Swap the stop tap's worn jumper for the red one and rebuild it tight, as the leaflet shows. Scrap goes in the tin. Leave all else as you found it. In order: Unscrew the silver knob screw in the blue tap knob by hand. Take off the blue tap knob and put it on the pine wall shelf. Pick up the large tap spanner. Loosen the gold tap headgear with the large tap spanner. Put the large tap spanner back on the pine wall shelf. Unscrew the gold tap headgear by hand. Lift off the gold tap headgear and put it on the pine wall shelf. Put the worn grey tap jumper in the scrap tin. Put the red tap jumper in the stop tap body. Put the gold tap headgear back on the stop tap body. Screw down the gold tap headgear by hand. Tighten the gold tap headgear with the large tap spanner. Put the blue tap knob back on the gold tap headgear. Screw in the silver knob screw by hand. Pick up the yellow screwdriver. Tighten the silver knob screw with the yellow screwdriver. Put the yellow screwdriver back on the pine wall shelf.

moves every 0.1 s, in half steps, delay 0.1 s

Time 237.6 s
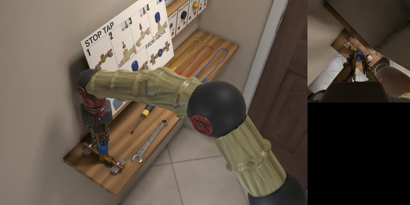C548 R463733414501600501595499530017e535620351

R501496498499392498500
R502498499499392498500
R502498499500392500500
R502498499500392500500
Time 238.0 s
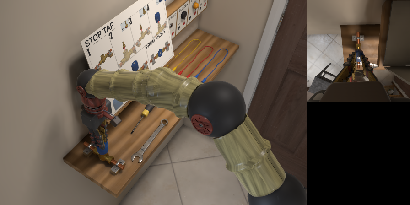C548 R463733414500600502538498593017e535620351

R501496498499392498500
R501496498501392498500
R499498498501392498500
R502498499499392498500
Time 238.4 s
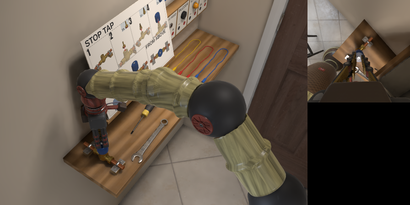C548 R463733414501600502471498596017e535620351

R502498499499392498500
R502498499499400498491
R501498498500436500500
hold
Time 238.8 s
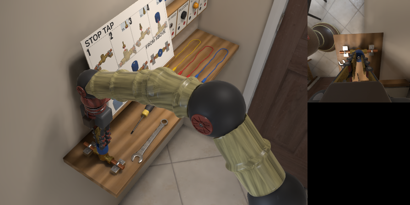C548 R462734414500600502413500549017e535620351

R502498499500496500500
hold
Re499516498
R502496499500508500500
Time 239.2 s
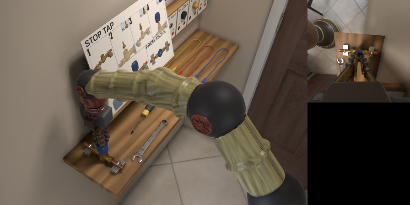C548 R462734414501600502412500548008e535620352

R502498499501544502500
R502498499501582502500
R504498499501604502500
R502498499501608502500
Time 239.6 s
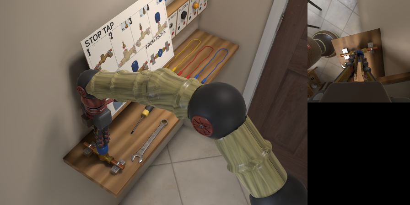C548 R462734414500600502437499578008e536620351

R502498499501608502500
R504498499501608502500
R501498498501608502500
R501498498501608502500
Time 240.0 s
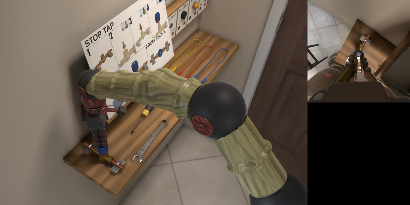C548 R463734414500600502510498599008e536620351

R501498498501608502500
R501498498501608502500
R501498498501608502500
R501498498501608502500
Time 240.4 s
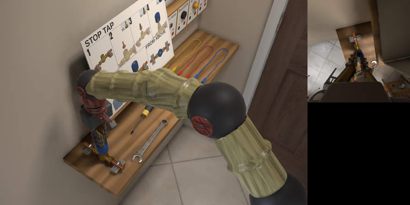C548 R463734414501600502583498556008e535620351

R501498498501608504500
R501498498501608504500
R501498498499608504500
R501498498499608502500
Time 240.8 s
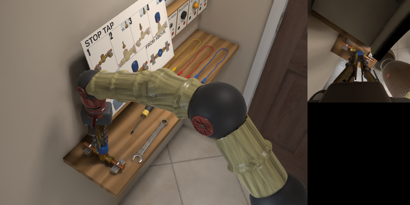C548 R463734414500600502598500481008e536620351

R501498498501608502500
R501498498501608502500
R502498499501608502500
R500498500501608502500
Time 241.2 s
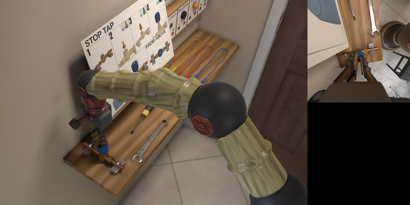C548 R463734414500600501556501417008e536620351

R500498500501608502500
R500498500501608502500
R502498499501608502500
R502498499502602501509
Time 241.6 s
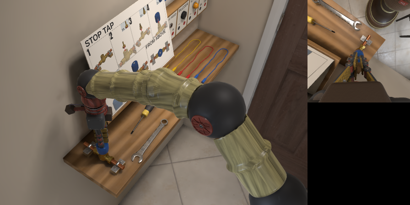C548 R463734414501600501492501400008e535620352

R502498499502564501500
R502498499501524502500
R502498499500504500500
Re498514501
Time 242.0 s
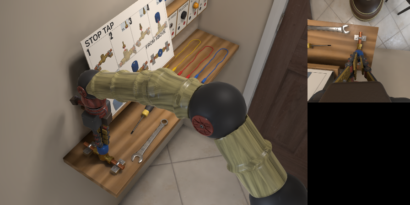C548 R463734414500600501455501411012e536620351

hold
hold
hold
R501500498500456500500
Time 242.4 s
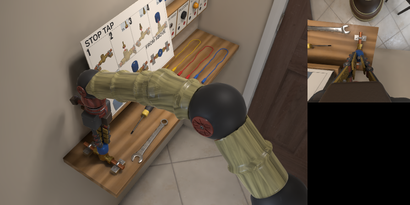C548 R463734414500600501454502411017e536621351

R501498498500412500500
R503498497500392500500
R504498499499392498500
R504498499499392498500
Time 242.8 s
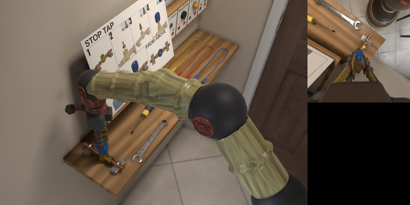C548 R463734414500600502512502401017e536621351

R502498499499392498500
R502498499499392498500
R502498499502392499500
R502498499500392500500
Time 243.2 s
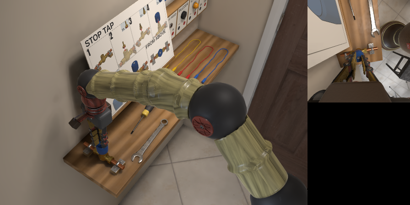C548 R463734414500600501578500438017e536621351

R502498499499392498500
R502498499499392498500
R502498499501392498500
R502498499501392498500
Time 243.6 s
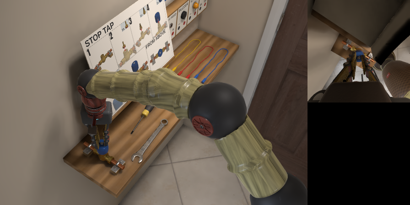C548 R463734414500600501599500511017e536621351

R502498499499392498500
R502498499499392498500
R502498499499392498500
R502498499499392498500
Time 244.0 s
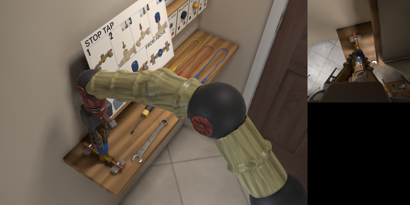C548 R463734414501600501555499583017e536620351

R502498499499392498500
R502498499500392500500
R502498499500392500500
R502498499501392498500
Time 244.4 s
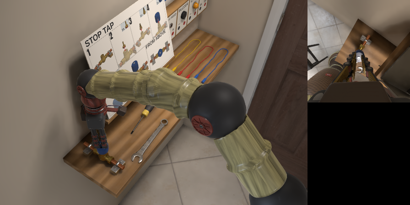C548 R463734414500600501490499600017e536620351

R502500499501392498500
R499500498499392498500
R502500499499400498491
R502500499500436500500
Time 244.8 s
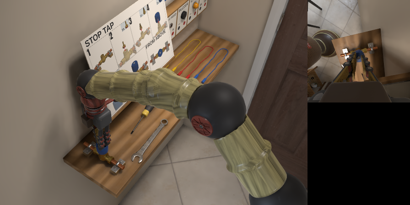C548 R462734414501600502418500558017e535620351

R502500499500474500500
Re498512501
hold
hold
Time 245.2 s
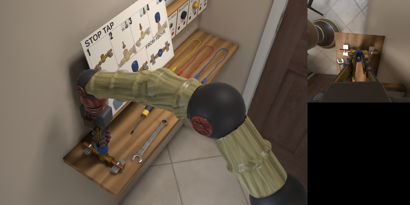C548 R462734414501600501412500548010e535621351

hold
hold
R501498498500508500500
R502498499501544502500
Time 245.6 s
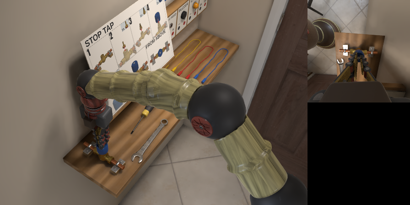C548 R462734414501600502412500548008e535621351

R504498499501584502500
R504498499501604502500
R502498499501608502500
R501498498501608502500
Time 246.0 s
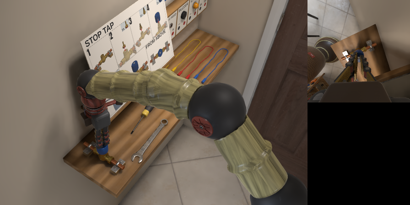C548 R462734414500600502454499589008e536621351

R501498498501608502500
R501498498501608502500
R501500498501608502500
R501500498501608502500
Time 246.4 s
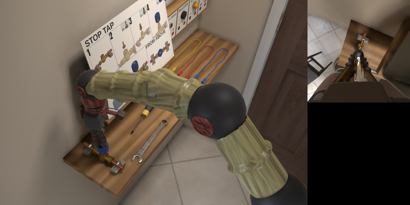C548 R463734414501600502529498596008e536621351

R501500498499608502500
R501500498499608502500
R501500498501608502500
R501500498501608502500
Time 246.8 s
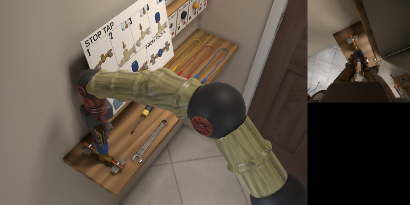C548 R463734414501600501592499538008e535621351

R501500498501608502500
R501500498501608502500
R501500498501608502500
R501500498501608504500
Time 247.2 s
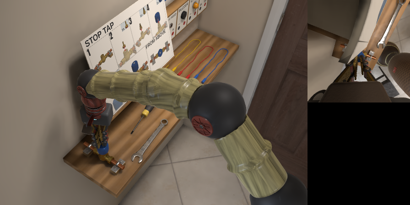C548 R463734414501600501593500463008e535621351

R501500498501608504500
R499500498501608502500
R499500498501608502500
R499500498501608502500
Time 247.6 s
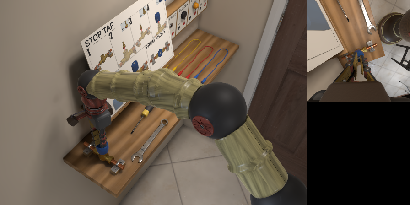C548 R463734414500600501540501408008e536621351

R500500500501608502500
R500500500501608502500
R502500499501602502509
R502500499502566501500
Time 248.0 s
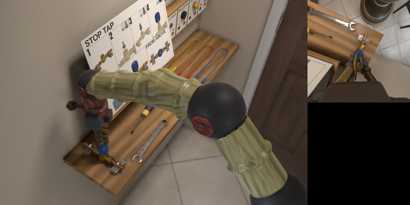C548 R463734414500600501465501406008e535621351

hold
hold
R502500499500500500500
hold
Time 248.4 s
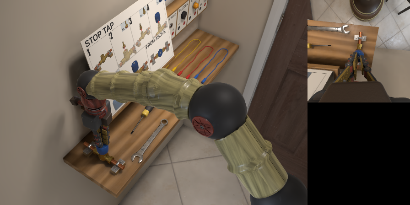C548 R463734414500600502455502411011e536620351

hold
hold
hold
hold
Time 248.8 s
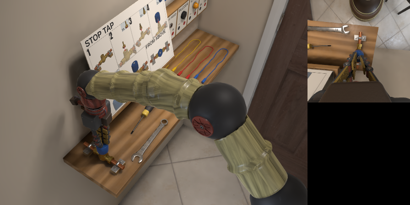C548 R462734414500600502454502411016e535620351

R502502499500456500500
R502500499500412500500
R504500499499390498500
R506500498499390498500
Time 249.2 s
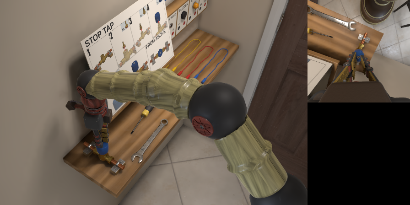C548 R462734414500600502491502400017e536620351

R506500500499390498500
R506500500499390498500
R504500501499388498500
R502500499499390498500
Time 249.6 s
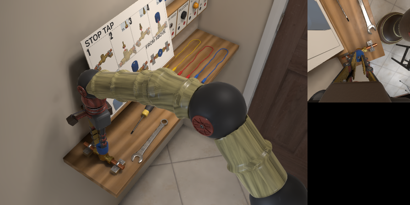C548 R463734414500600501564501423017e536620351

R502500501501390498500
R502500501502390499500
R504500499499390498500
R504500499499392498500
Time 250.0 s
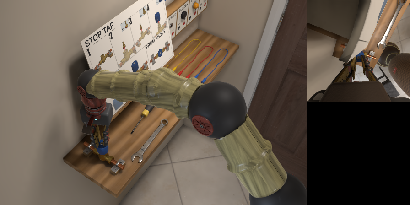C548 R463734414500600501600500501017e536620351

R502500499499392498500
R502500499499392498500
R503500497501392498500
R504500499501392498500
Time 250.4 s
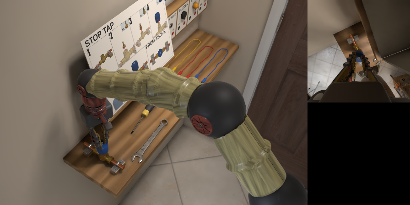C548 R462734414500600501577499564017e535620352

R504500499501392498500
R502500499499392498500
R502500499499390498500
R502500499501390498500
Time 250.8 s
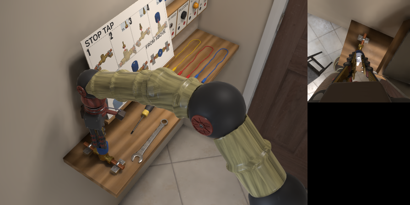C548 R462734414500600501510499599017e535620351

R504502499501392498500
R504502499501392498500
R504502499499392498500
R504502499499398498500
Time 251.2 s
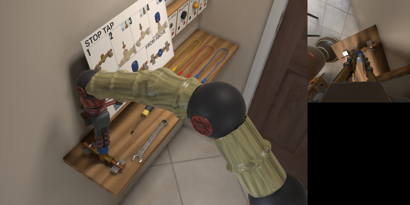C548 R462734414500600502437499577017e535620351

R502502501501436498491
R502502501502474499500
hold
hold
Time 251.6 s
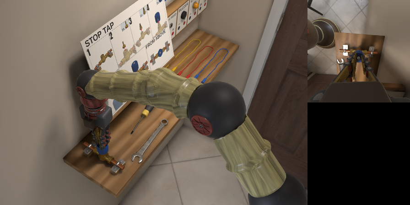C548 R462734414500600502412499547016e535620351

hold
hold
R502500499500524500500
R502500499501560502500
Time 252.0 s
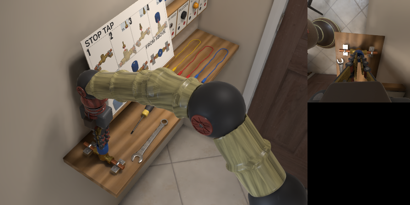C548 R462734414501600502412500548008e535620351

R504500499501588502500
R504502499501598502500
R504502499501600502500
R504502499501600502500
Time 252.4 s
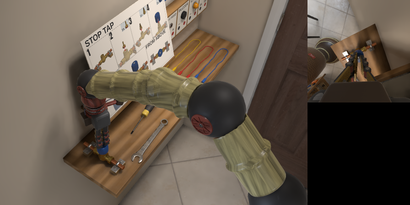C548 R462734414500600501455499589008e535620352

R502502499500600500500
R502502499500600500500
R501502498500578500509
R501502498500542500500
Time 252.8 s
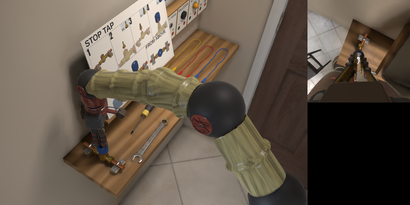C548 R463734414501600501526499597008e535620352

Re499514498
hold
hold
hold
